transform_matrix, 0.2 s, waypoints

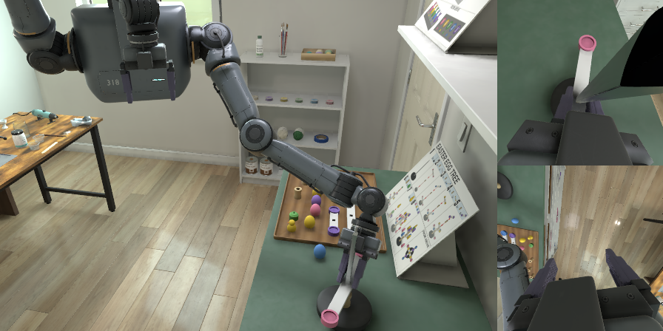R 316 55 522, 0 0 -100, 0 -100 0, 94. L 620 497 110, 48 -43 -76, -67 -74 0, 28. Base. Camera 1252 144 816, -87 14 -48, 17 99 -1
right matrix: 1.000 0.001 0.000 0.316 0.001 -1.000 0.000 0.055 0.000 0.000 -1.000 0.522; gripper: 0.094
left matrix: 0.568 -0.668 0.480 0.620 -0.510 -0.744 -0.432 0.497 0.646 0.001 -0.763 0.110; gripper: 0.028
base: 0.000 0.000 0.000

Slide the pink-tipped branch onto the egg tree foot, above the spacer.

right matrix: 1.000 0.000 0.000 0.316 0.000 -1.000 0.000 0.055 0.000 0.000 -1.000 0.522
left matrix: 0.571 -0.666 0.481 0.620 -0.511 -0.746 -0.426 0.498 0.642 -0.003 -0.766 0.088; gripper: 0.013
